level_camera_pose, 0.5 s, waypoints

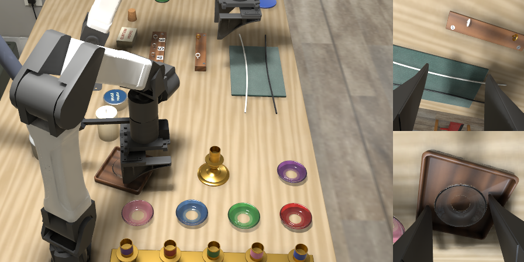R -130 829 766, 0 100 -1, -11 1 99, 75. L 75 729 1166, -2 100 2, -7 -2 100, 75. Camera 850, 2 69 73, 100 -3 0
R468707442500600499489501599075 L519682541498600502493498600075

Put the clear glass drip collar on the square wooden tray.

R468690443500600500489500599075
